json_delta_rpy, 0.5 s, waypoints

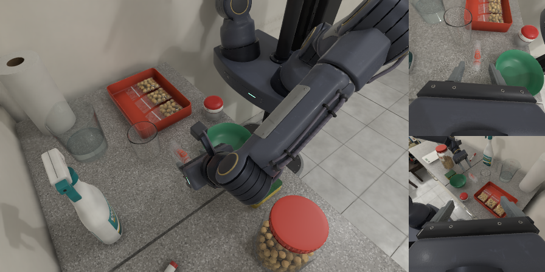R 294 -156 334, 55 60 -58, 74 -67 2, 110. L 542 219 85, -2 -75 -66, -100 3 0, 56. Camera 711 517 579, -37 -53 -77, -80 59 -2

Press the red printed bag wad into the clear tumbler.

{"right": {"position": {"x": -0.2, "y": 0.0, "z": 0.0}, "rotation": {"roll": 0.0, "pitch": -0.1, "yaw": 0.0}}, "left": {"position": {"x": -1.5, "y": -20.8, "z": -55.0}, "rotation": {"roll": 6.5, "pitch": -0.2, "yaw": 0.8}, "grip": 0.43}}
